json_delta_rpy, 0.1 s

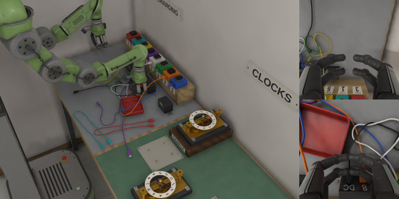R 571 -114 821, -8 0 -100, -4 100 1, 0, tips 18 -6 131, 18 6 131, -18 7 129, -18 -7 129. L 513 225 939, 0 0 -100, 0 100 0, 15, tips 18 16 131, 18 -16 131, -18 -16 130, -18 16 130. Base. Camera -6 -1280 1966, 36 64 -68, 87 -49 -1

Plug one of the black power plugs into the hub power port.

{"right": {"position": {"x": 2.1, "y": 0.2, "z": 0.9}}}
